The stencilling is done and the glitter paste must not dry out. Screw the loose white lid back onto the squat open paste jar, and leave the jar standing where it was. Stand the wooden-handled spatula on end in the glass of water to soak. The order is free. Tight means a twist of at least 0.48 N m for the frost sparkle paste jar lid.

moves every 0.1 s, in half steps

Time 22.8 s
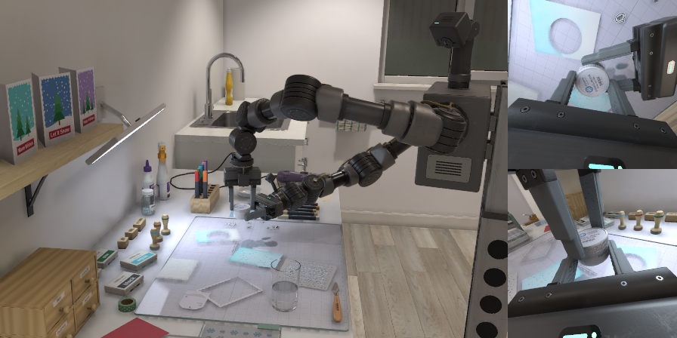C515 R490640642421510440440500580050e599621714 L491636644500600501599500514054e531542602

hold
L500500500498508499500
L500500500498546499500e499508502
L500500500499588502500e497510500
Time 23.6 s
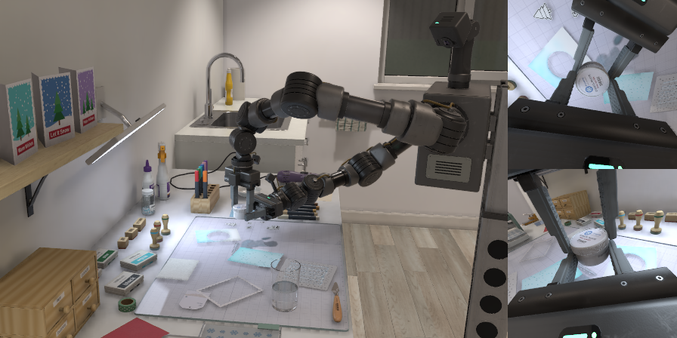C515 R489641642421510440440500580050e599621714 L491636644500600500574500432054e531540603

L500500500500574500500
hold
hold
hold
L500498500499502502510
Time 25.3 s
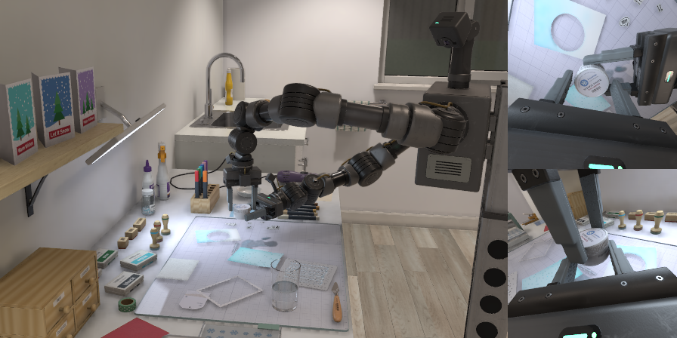C515 R490640642421511440440500580050e599621714 L491636644500600500594500535064e530547601

L500500500500376500500e500504497
L501500498500402500500
L502498501500446500500e501494498
L500500500500482500500
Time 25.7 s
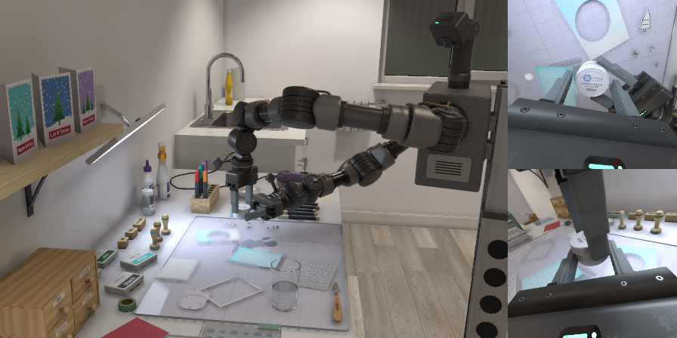C515 R490640642421511440440500580050e599621714 L491636644500600500553500585064e529548600

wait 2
L502500501500500500460
L502498501500500500460
L502498501500500500460
L500498500
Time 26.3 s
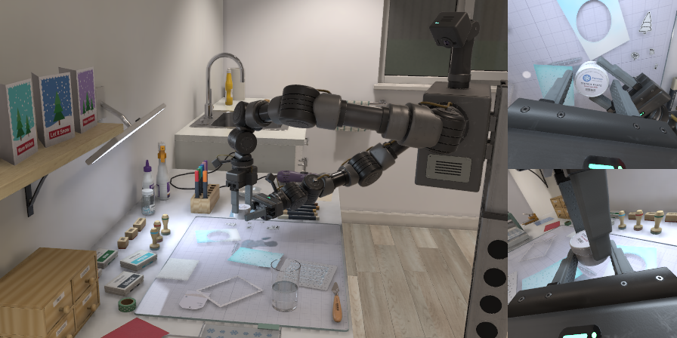C515 R490640642421511440440500580050e599621714 L491636644500600500552500586064e530548600

hold
hold
L502500501500500500490
L502500501500500500490
L502500501500508500490
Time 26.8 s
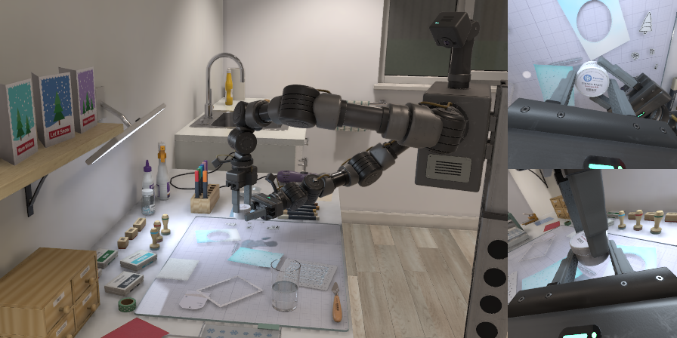C515 R490641642421511440440500580050e599621714 L491636644500600500552500586054e530548600

L502500501500548500500
L500500500500590500500
L503500500500626500500
L501500496499636502500
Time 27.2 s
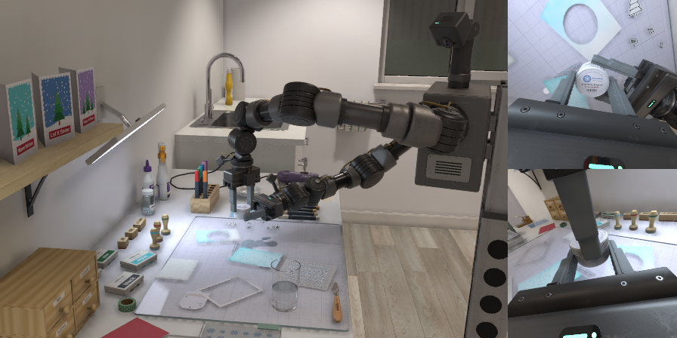C515 R489641643417511445444500583050e601622712 L491636644500600501577499564054e530546601

L502500494499640502500e504480505
L499500494499634502500e502490504
L499502494496596502500
hold
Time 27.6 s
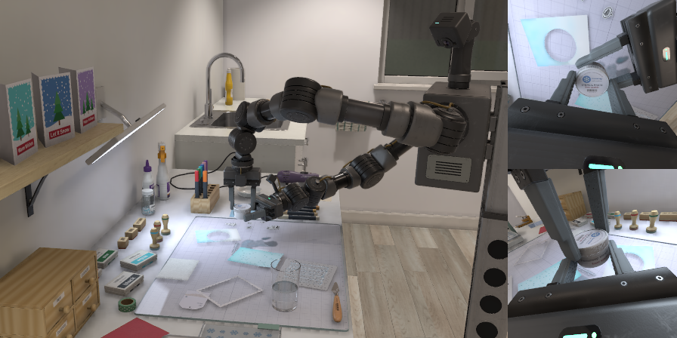C515 R489641642417511445444500583050e600622712 L491636645501600502599499490053e530543601

L498500496496520502500
hold
hold
R506500499500486500521 L499502494
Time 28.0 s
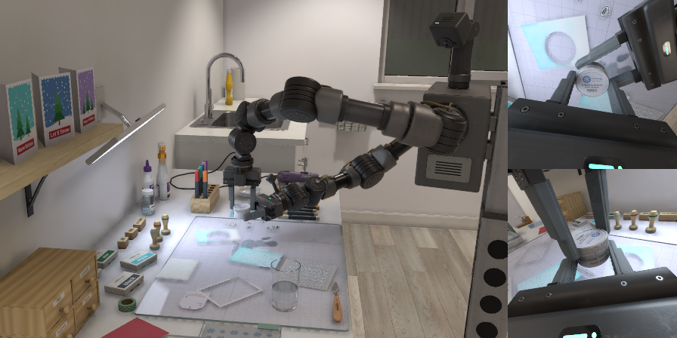C515 R489641643417511445445500583049e601622712 L491636645501600501599499483053e530543602

hold
hold
hold
hold
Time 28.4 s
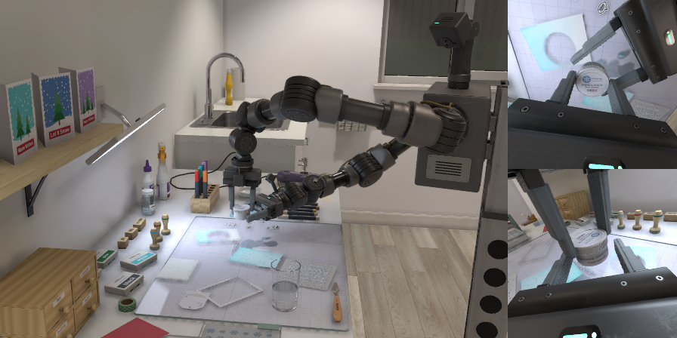C515 R489641643420510441441500580070e600621713 L491636644500600500597500476053e530543602

hold
R508498503 L492500494500494500500
R516496512 L482506484502486501500
R528496523 L470510470502476501500
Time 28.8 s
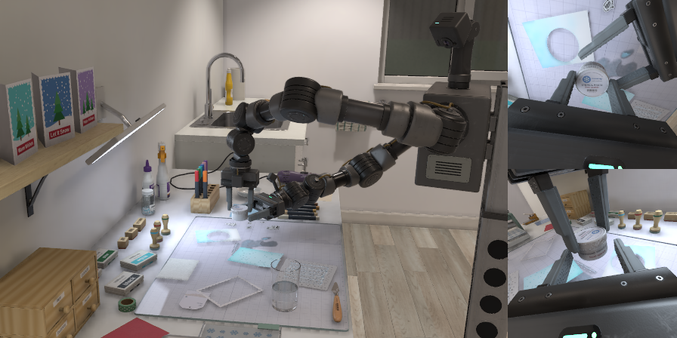C515 R491640644421511440440500580070e600622716 L489637642500600500598500482053e530544602

R539496528 L459514461500468503500
R540496529 L453514456500464503500
R536494526 L451516455500462503500
R524496518 L453518453500464503500
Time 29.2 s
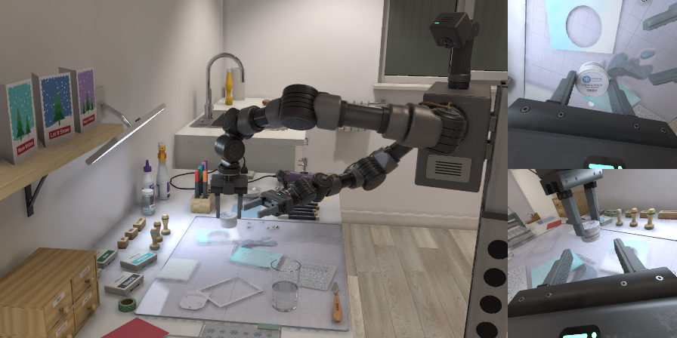C515 R499639649421511440440500580070e606628725 L480640634499600501600501506053e529548600

L451520452500462503500
L451526455500462503500
R500500500 L453532459502464504500
L462540465500466503500e498558523
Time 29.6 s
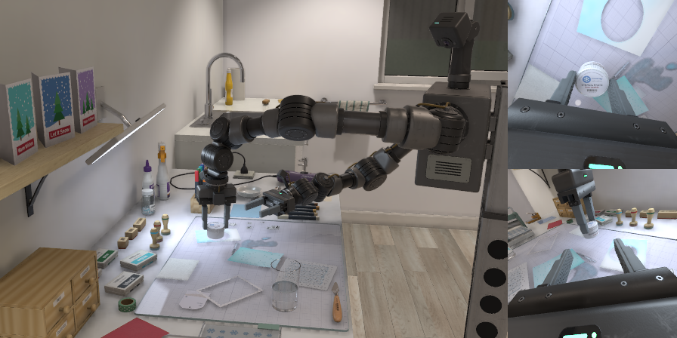C515 R499639650421511440440500580070e607629727 L472644626497600501596503528053e529555602

L470548470500470503500e500566527
L480550483500476503500e502562528
L490544490500486503500e501544518
L498528499500494500500e501522513
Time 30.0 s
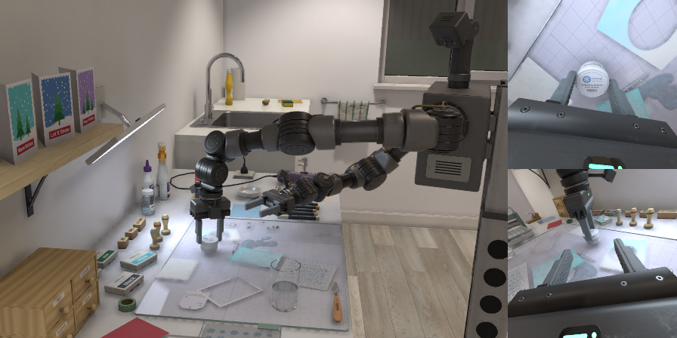C515 R499639650421511440440500580070e607629727 L467654621496600501590504544053e529567607

L501512498500498500500e500510503
Le500502497
hold
hold
L500502500500500500513
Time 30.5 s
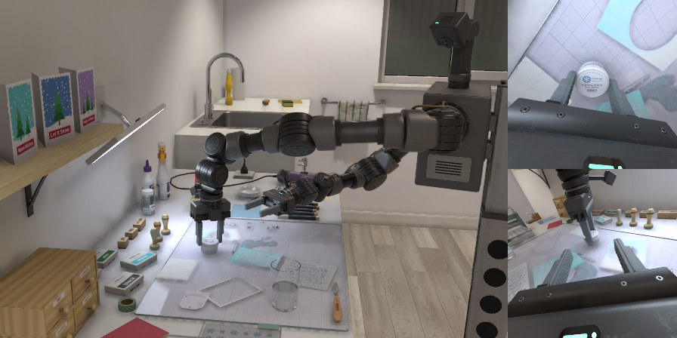C515 R499639650421511440440500580070e607629727 L467655621496600501589504545053e529568607

hold
hold
hold
L499496502
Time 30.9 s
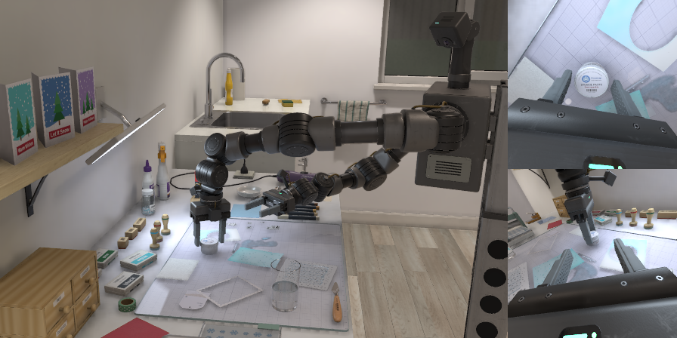C515 R499639650421511440440500580070e607629727 L467655621496600501589504545066e529568607

L500478500500502500500
L505458496502504501500
L524444480502508501500
L550444462503510502500
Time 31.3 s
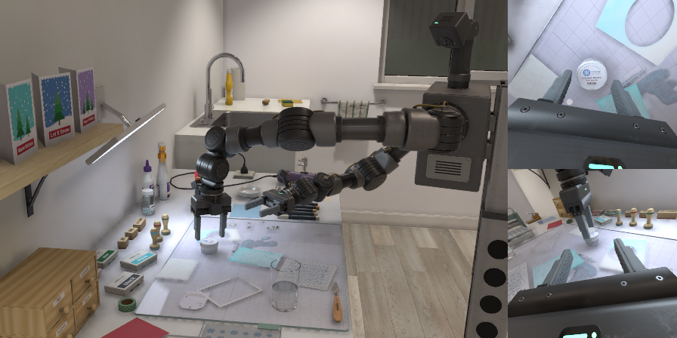C515 R499639650421511440440500580070e607629727 L468650621495600501590504543066e528562600

L572454441503514502500
L588468430504514501500
L595480428504514501500
L596484429504514501500
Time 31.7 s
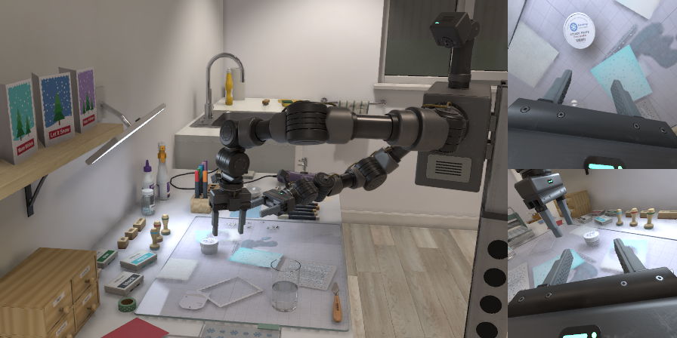C515 R499639650421511440440500580070e607629727 L484642608493600504594505534066e533553569

L597484427504516501500
L596484426503516500500
L597484425503514500500
L596484426503514500500
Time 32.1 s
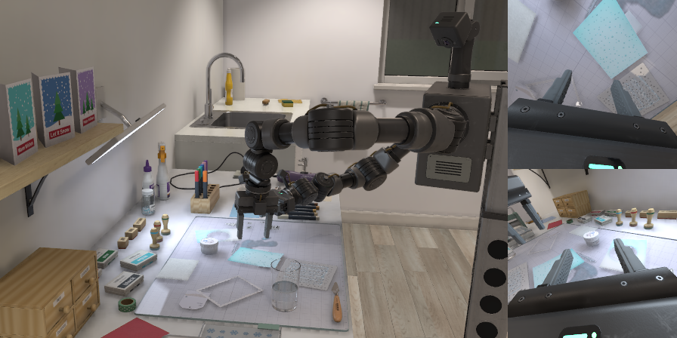C515 R499639650421511440440500580070e607629727 L502638594492599507597506524066e545552545

L597484425504514501500
L597484425504514501500
L597486425503514500500
L595488423503516500500
